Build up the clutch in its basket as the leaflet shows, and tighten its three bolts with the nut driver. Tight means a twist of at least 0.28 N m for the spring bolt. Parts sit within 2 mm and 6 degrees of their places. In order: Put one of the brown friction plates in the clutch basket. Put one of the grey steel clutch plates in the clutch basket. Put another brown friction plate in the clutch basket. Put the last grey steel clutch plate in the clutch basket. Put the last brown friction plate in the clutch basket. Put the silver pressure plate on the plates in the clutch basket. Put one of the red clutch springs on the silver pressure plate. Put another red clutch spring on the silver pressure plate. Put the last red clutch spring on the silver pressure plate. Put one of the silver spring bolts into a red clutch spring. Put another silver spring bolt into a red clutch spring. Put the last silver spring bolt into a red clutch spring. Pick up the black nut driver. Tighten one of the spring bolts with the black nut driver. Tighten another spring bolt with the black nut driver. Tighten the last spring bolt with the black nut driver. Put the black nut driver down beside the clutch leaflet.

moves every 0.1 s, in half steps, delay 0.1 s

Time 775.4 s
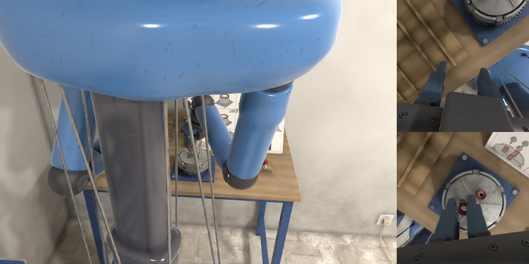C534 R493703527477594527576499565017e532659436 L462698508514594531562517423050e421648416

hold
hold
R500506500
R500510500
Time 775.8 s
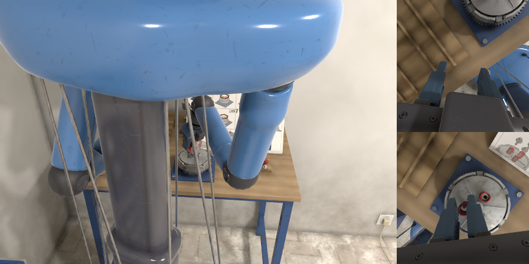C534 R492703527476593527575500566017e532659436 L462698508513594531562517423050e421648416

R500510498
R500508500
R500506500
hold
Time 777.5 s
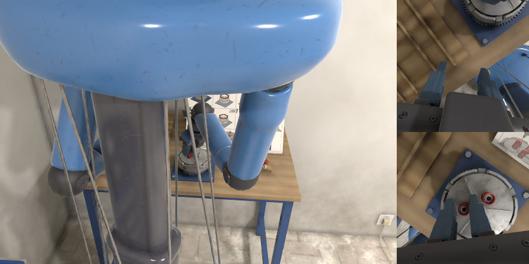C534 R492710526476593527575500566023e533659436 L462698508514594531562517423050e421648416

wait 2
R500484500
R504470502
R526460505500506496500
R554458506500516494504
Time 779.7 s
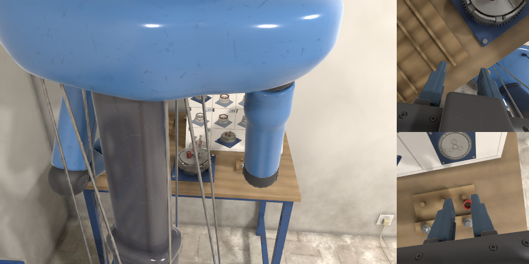C534 R571714535502593536600500494027e546658438 L462698508513594531562517423050e421648416

R498500500500500500500
hold
R500502500
R502520498
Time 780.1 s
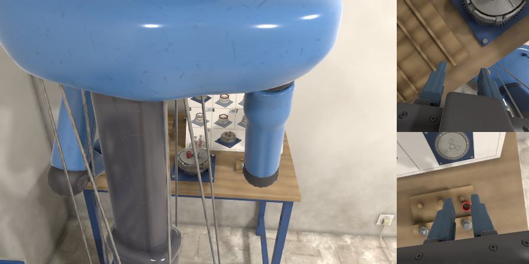C534 R571715536502593537600500493027e546658438 L462698508514594531562517423050e421648416

R502538494
R502544494
R500540498
R500522500
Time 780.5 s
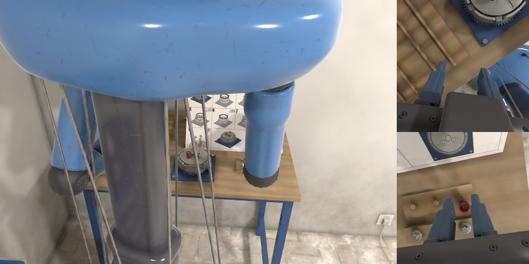C534 R572722535502593536600500493027e546658438 L462698508513594531562517423050e421648416

R500506500
R500500500
R500500500500500500473
hold
hold
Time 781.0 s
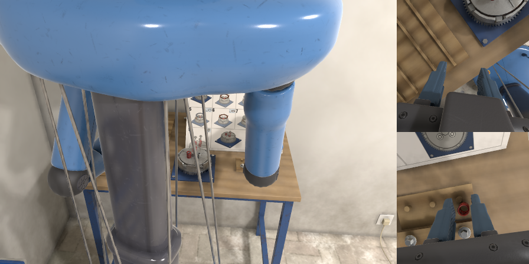C534 R572725535502593537600500493027e546658438 L462698508514594531562517423050e421648416

hold
hold
hold
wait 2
R500474500
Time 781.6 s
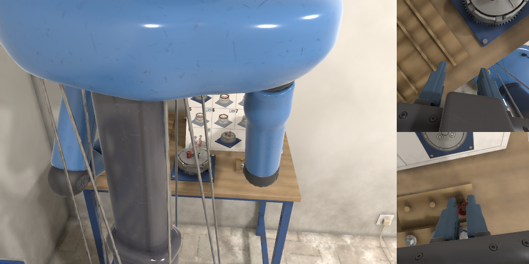C534 R572725535502593537600500493016e546658438 L462698508514594531562517423050e421648416

R496446500
R476434495498494498500
R452432493496484494500
R426442490496476492500
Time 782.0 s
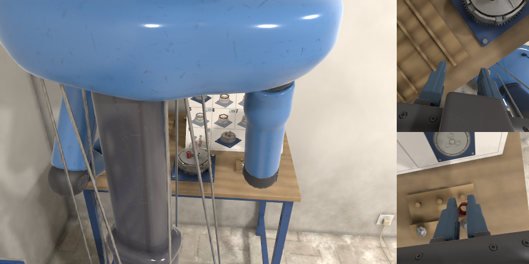C534 R570715535502593536600499495016e545659437 L462698508513594531562517423050e421648416

R408454487494472490500
R398464487494468492500
R394472487496466494500
R392482487498464496500
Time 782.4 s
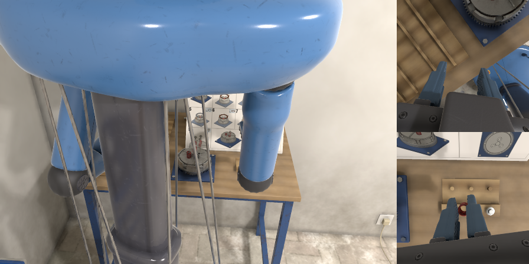C534 R551704532502594533598492516016e541659434 L462698508513594531562517423050e421648416

R390486487498464500500
R390488487498464504500
R388492487498462508500
R386496487500462512500
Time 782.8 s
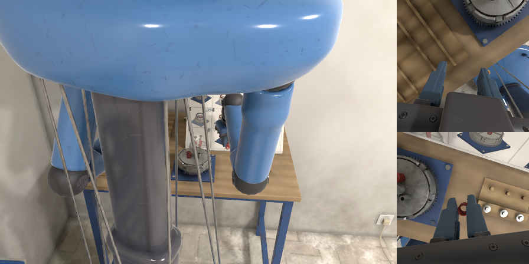C534 R527701529495595532590491542016e538660432 L462698508513594531562517423050e421648416

R392502487500464514500
R418512490500472512500
R448520494502484510500
R476516497502492506500
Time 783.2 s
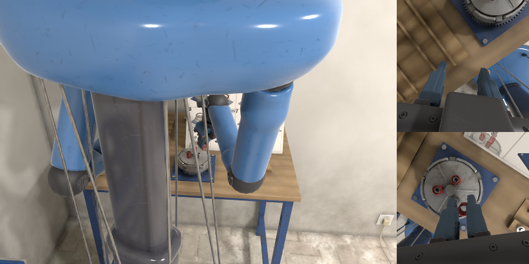C534 R505701526479594528577498564016e535659433 L462698508514594531562517423050e421648416

hold
hold
hold
R500504500
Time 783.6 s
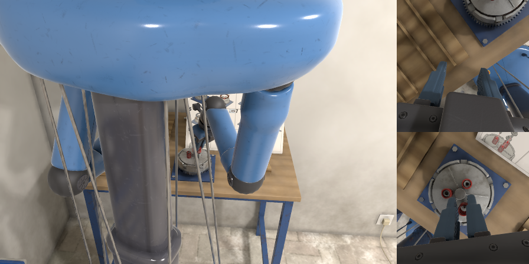C534 R502703526476593528575500566016e535660433 L462698508513594531562517423050e421648416

R500508500
R500510500
R500510500
hold
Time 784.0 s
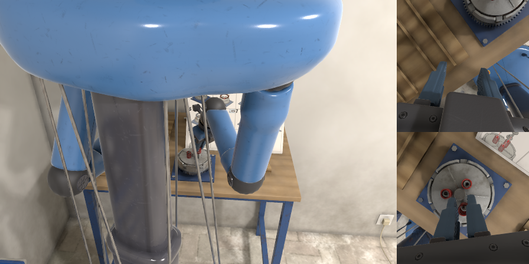C534 R502705526476593528575500566016e535660433 L462698508514594531562517423050e421648416

R500502500
hold
hold
R500506500
R500512500
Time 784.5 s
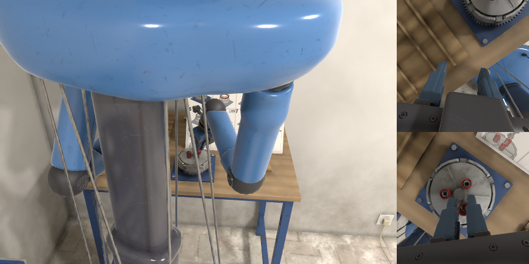C534 R502706526476593528575500566016e535660433 L462698508514594531562517423050e421648416

R500516500
R500516500
R500512500
R500508500500500500510
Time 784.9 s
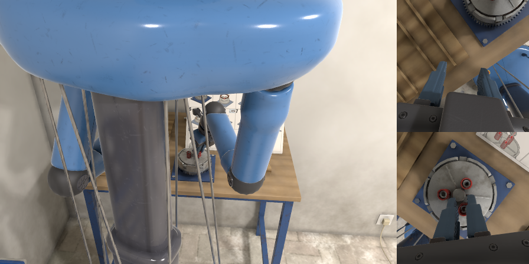C534 R502709526476593528575500566016e535660432 L462698508513594531562517423050e421648416

R500504498498500500507
hold
R500500500500500500500
hold
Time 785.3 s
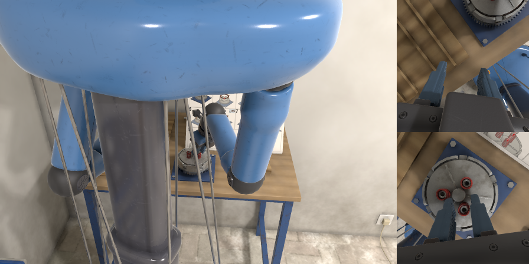C534 R502710526476593527575500566026e535660433 L462698508514594531562517423050e421648416

hold
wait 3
R500484500
R504470500502496498500
R516460500506480488500
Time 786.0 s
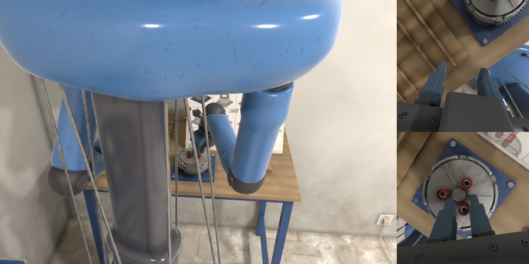C534 R502709526476593527575500566023e535660433 L462698508514594531562517423050e421648416

R532458501511460478500
R548472501515438466500
R560490502519422457500
R564500500517416456500
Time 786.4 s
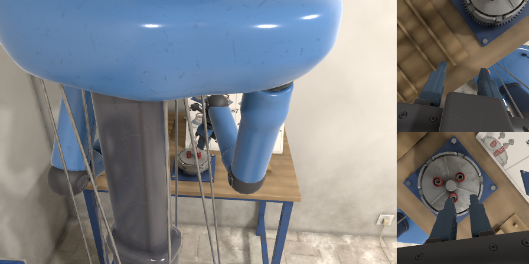C534 R508701526483594529551484584023e536660432 L462698508514594531562517423050e421648416

R562502500511416458500
R560506500507416460500
R558508500503416462500
R558512498499416466500
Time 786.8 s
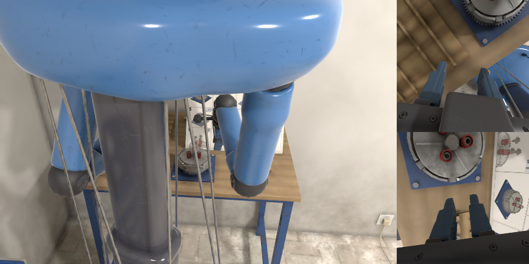C534 R522702526494595531483469593023e537660430 L462698508514594531562517423050e421648416

R558514498493414470500
R558518496485414474500
R556524494479414477500
R556532494472414483500
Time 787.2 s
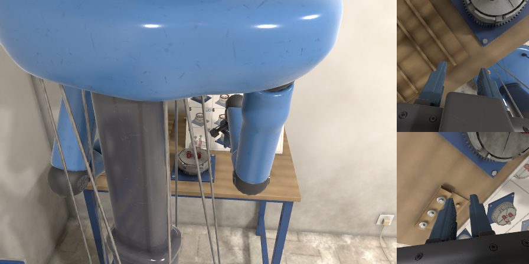C534 R535705525498597523424483563023e539660433 L462698508514594531562517423050e421648416

R554540494470418487500
R538542493478440491500
R522538495486464496500
R510522496494484498500
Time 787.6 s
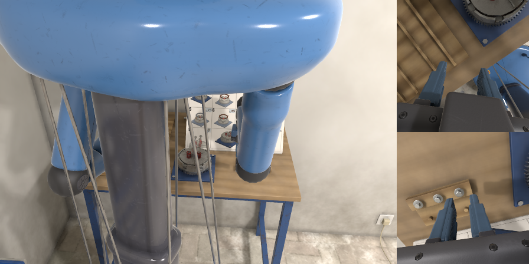C534 R546714524500600503401499513023e541657442 L462698508513594531562517423050e421648416

R502506498498496500500
hold
hold
R498516506
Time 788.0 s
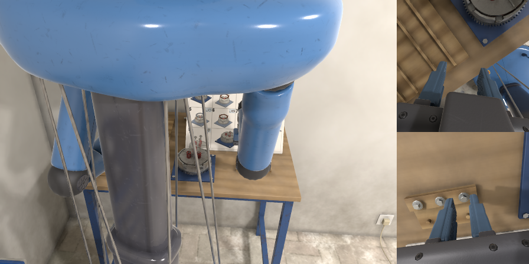C534 R547717523500600500400500506023e541657444 L462698507514594531562517423050e421648416

R500534512500502500500
R500538510
R500534504502502500500
R500520500
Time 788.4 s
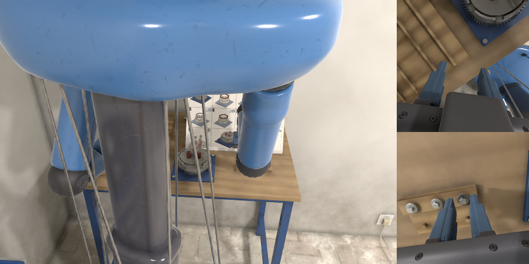C534 R547722525500600499400500507023e542656446 L462698508513594531562517423050e421648416

hold
hold
R500498500500500500477
hold
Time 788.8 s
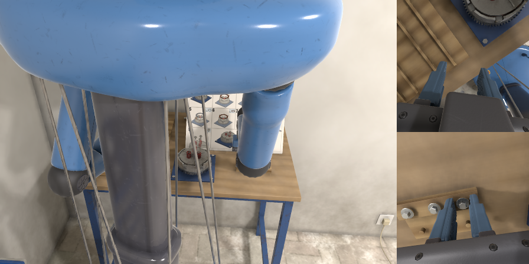C534 R547725525500600500400500507023e542656446 L462698508514594531562517423050e421648416

hold
hold
hold
hold
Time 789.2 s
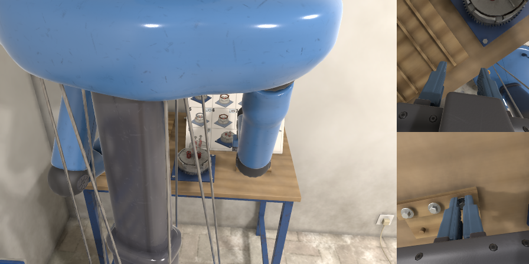C534 R547725525500600500400500507009e542656446 L462698508513594531562517423050e421648416

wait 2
R500486500
R500474500
R500470500
R498468500500496500500
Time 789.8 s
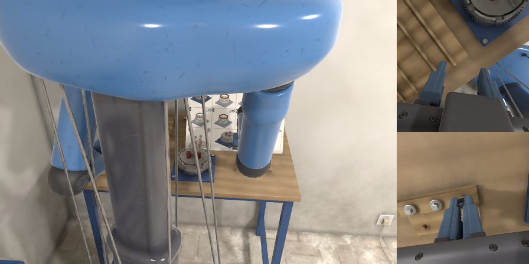C534 R547722525500600501400500507009e542656446 L462698508513594531562517423050e421648416

R486454504508474498500
R472444507516448498500
R462448511520426497500
R456460513522414493500
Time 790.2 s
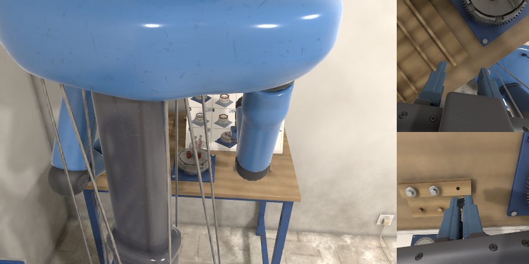C534 R544712526500600507401501487009e541657442 L462698508513594531562517423050e421648416

R452470513524408487500
R450474515522406485500
R450478515519406481500
R450482511515406478500
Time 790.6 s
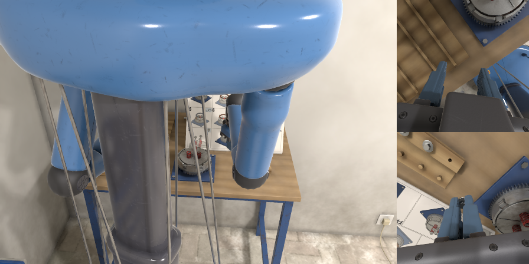C534 R534705529498597524432516428009e538659436 L462698508514594531562517423050e421648416

R450486511511406476500
R450488511509406474500
R450490509503406474500
R450492507499406474500
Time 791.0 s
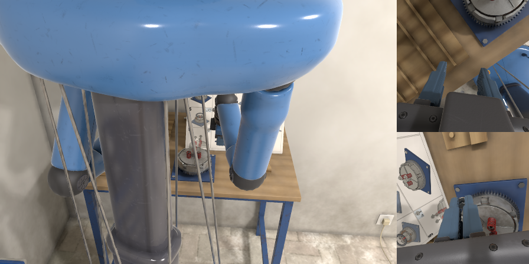C534 R523701532496595530500530405009e536659436 L462698508513594531562517423050e421648416

R452494505495406474500
R452496505489406476500
R452496503485406478500
R454498503483406479500
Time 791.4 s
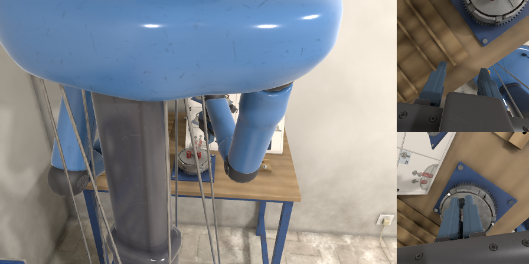C534 R512700533496597523568520429009e533657443 L462698508513594531562517423050e421648416

R454502501480408483500
R456506501478412487500
R468512499482434491500
R480516499488458496500
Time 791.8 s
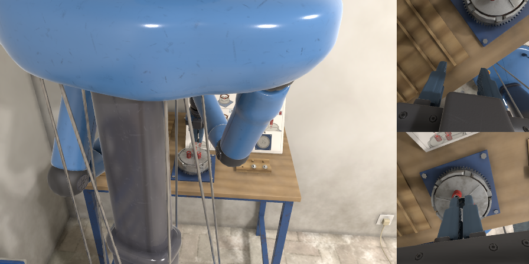C534 R501701533498600506599502489009e527652455 L462698508513594531562517423050e421648416

R492512500494480498500
R498504500498494500500
R502500498
hold
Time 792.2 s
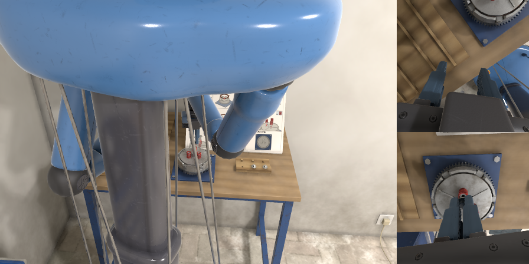C534 R499703533500600499600500509009e525650458 L462698508514594531562517423050e421648416

hold
R500506500
R500512500
R500514500
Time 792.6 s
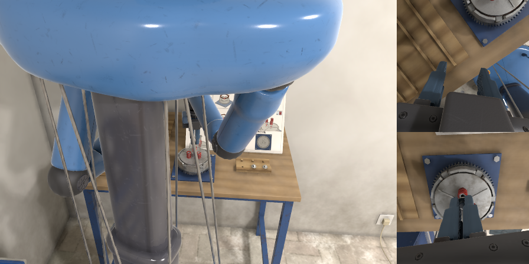C534 R499704533500600500600500509009e525650458 L462698508513594531562517423050e421648416

R500510500
R500504500
hold
hold
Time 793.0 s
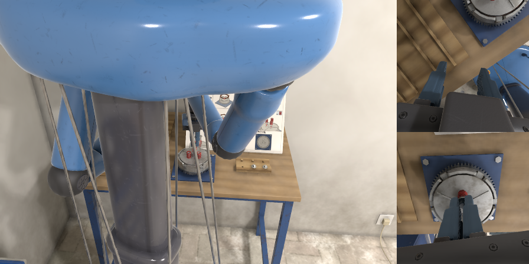C534 R499706533500600500600500509009e525650458 L462698508513594531562517423050e421648416

R500506500
R500510500500508500500
R500506500500546500500
R500502500500586500500
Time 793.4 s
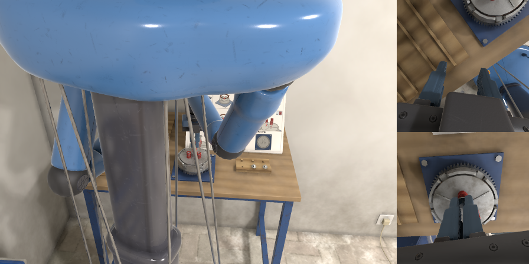C534 R499707533500600499600500502009e525650458 L462698508514594531562517423050e421648416

R500502500500604500500
R500502500500608498500
R500502500500610498500
R500502500502608500500
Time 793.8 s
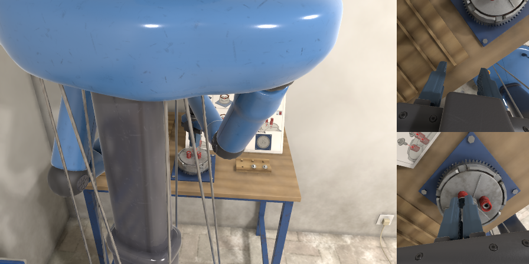C534 R499707533500600499572499430009e525650458 L462698508514594531562517423050e421648416

R500502500502608500500
R500502500500608500500
R500502500500608500500
R502502500500608498500
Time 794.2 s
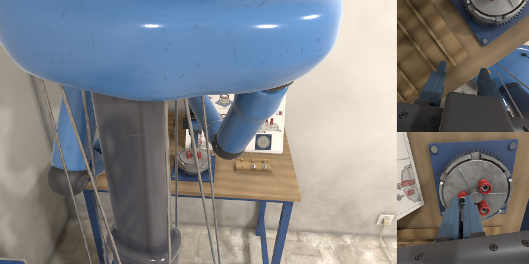C534 R499707533500600500498500400009e525650458 L462698508514594531562517423050e421648416

R502502500500610500500
R500502500500610500500
R500502500500608500500
R500502498500608500500
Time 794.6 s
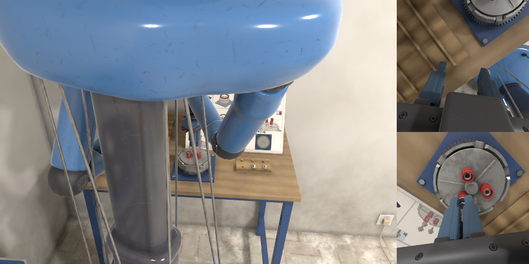C534 R499707533500600500424500435009e525650458 L462698508514594531562517423050e421648416

R500502498500608500500
R500502498500608500500
R500502498500608500500
R500502498500608500500
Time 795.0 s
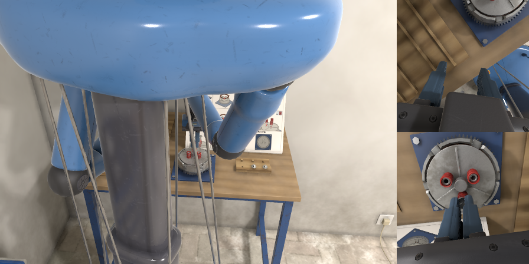C534 R499707533500600500401500511009e525650458 L462698508514594531562517423050e421648416

R500502498500608500500
R500502498500608500500
R500502498500608500500
R500502498500608500500
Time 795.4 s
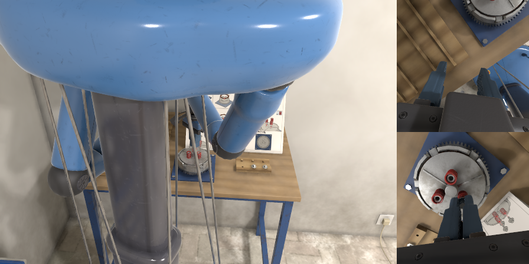C534 R499707533500600500441500581009e525650458 L462698508513594531562517423050e421648416

R500502498500610500500
R500502498500608500500
R500502500500608500500
R498502500500608500500
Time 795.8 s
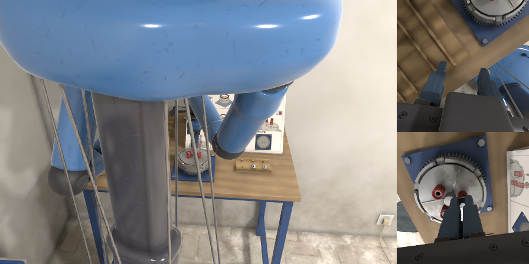C534 R499707533500600500519500598009e525650458 L462698508514594531562517423050e421648416

R500502500500608500500
R500502500500602500510
R500502500500564500508
hold
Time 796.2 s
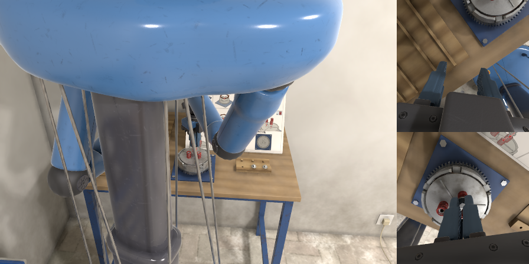C534 R499708533500600500582500558009e525650458 L462698507514594531562517423050e421648416

hold
hold
hold
hold
hold
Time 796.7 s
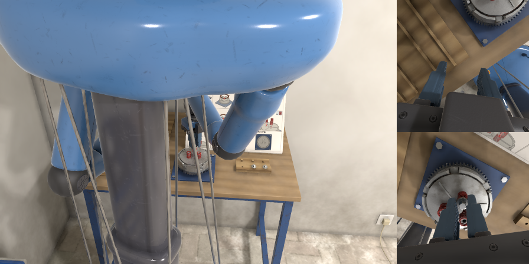C534 R499708533500600500584500555017e525650458 L462698508513594531562517423050e421648416

R500488500
R502476500502496500500
R516464498508480500500
R534460497516458500505
R554472498524436499500
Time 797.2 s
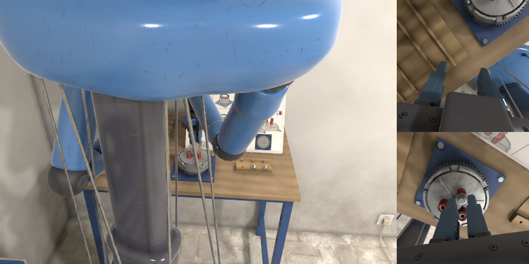C534 R500703533499600503580499560017e526651456 L462698508514594531562516423050e421648416

R566488496528422495500
R570498494528418489500
R570502494525418483500
R568506492519418479500
